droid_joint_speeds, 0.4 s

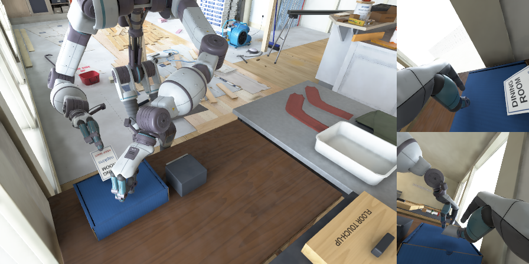R joints -9 25 18 125 6 -11 36, 566 -423 164, 81 6 -58, 58 -20 79, 6, tips 21 39 153, 24 77 155, 9 54 93. L joints 90 -6 -92 59 59 -31 19, 764 -413 111, 13 -20 -97, -53 82 -23, 12, tips 23 -33 154, 24 -77 155, 8 -54 93. Torso joints 508. Base. Camera 1277 -516 736, -64 47 -61, 58 82 3

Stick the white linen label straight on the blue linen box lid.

[0.19, 0.02, -0.09, -0.12, -0.01, -0.05, -0.02, 0.94, 0.000, 0.000, 0.000, 0.000, 0.000, 0.000, 0.000, 0.000, 0.000, 0.04, -0.09, 0.06, -0.24, 0.74, -0.14, -0.95, 0.90, -0.003, -0.009, -0.002, 0.000, 0.000, 0.000, 0.000, 0.000, 0.000, 0.000, 0.000, 0.000, 0.000]
